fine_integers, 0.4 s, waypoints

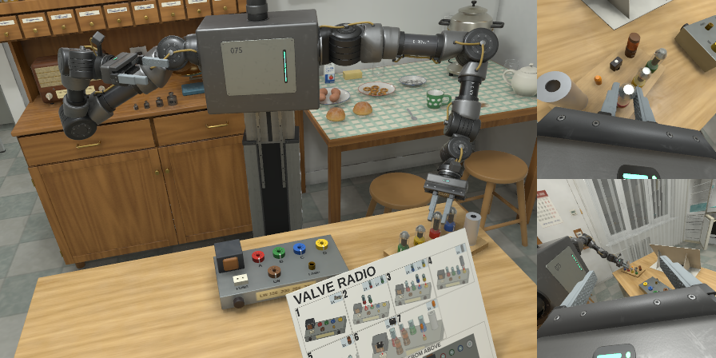R 335 -255 523, 22 97 -7, 97 -22 -2, 110. L 412 491 82, 68 -35 -65, -45 -89 0, 25. Base. Camera 1503 130 912, -85 -8 -53, -5 100 -7
33537,-25493,52314,-14376,-11213,-13157,11000,41226,49136,8204,26095,-6245,12114,2539,0,0,0

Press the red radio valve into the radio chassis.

33542,-25486,52313,-14374,-11211,-13155,11000,41238,49139,9381,26104,-6237,12124,1480,1,0,2
